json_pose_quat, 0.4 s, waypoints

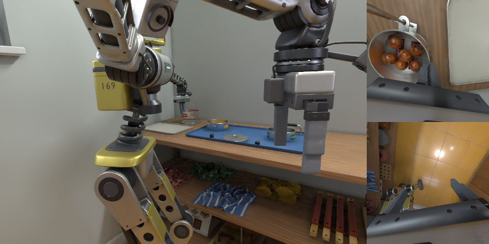R 376 -413 212, 0 0 -100, 0 -100 0, 110. L 70 776 87, 1 0 -100, -82 -58 -1, 4. Base. Camera 239 -756 332, -10 97 -20, 99 10 -4
{"right": {"position": [0.376, -0.413, 0.212], "rotation": [0.000, -1.000, 0.000, 0.000], "gripper": 0.110}, "left": {"position": [0.070, 0.776, 0.087], "rotation": [0.004, -0.889, 0.459, -0.004], "gripper": 0.004}, "base": [0.000, 0.000, 0.000]}

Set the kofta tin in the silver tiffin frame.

{"left": {"position": [0.070, 0.776, 0.058], "rotation": [0.006, -0.888, 0.459, -0.004], "gripper": 0.000}}
